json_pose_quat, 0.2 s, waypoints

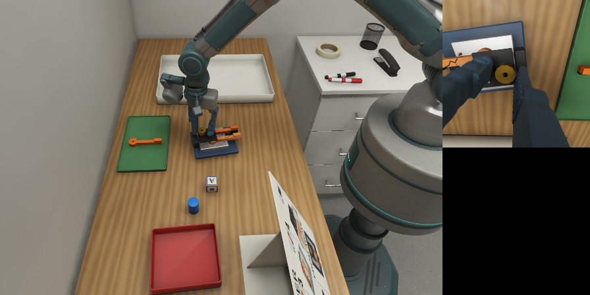R 631 167 69, 1 0 -100, 97 23 1, 33. Base. Camera 282 788 736, 27 -63 -73, -91 -42 3
{"arm": {"position": [0.631, 0.167, 0.069], "rotation": [0.001, 0.619, 0.786, 0.003], "gripper": 0.033}, "base": [0.000, 0.000, 0.000]}

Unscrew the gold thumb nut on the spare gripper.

{"arm": {"position": [0.625, 0.157, 0.066], "rotation": [0.002, 0.873, 0.488, 0.001], "gripper": 0.014}, "base": [0.000, 0.000, -0.001]}
